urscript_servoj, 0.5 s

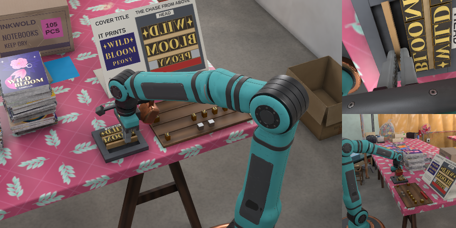R joints -30 -9 123 2 64 117, 475 243 42, 1 4 -100, 100 3 1, 7. Camera -857 647 1378, 69 -29 -66, -40 -92 -1
servoj([-0.5150, -0.1501, 2.1519, 0.0357, 1.1137, 2.0451])
rq_move(239)

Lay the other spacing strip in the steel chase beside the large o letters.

servoj([-0.5285, -0.1375, 2.1579, -0.0024, 1.1152, 2.0751])
rq_move(245)
